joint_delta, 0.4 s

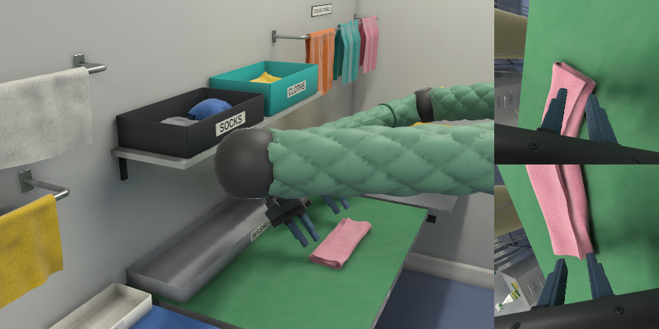R joints 71 43 -87 104 109 -101 155, 622 -159 56, -62 3 -78, 78 -3 -62, 26. L joints 91 31 -113 100 123 -83 -27, 629 61 56, -62 -3 -78, 78 3 -62, 26. Torso joints 652. Base. Camera 207 1148 684, 45 -82 -34, -88 -48 -1

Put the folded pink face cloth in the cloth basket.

R522503500555423496421522 L544528483565454591635522 T495 B500500500
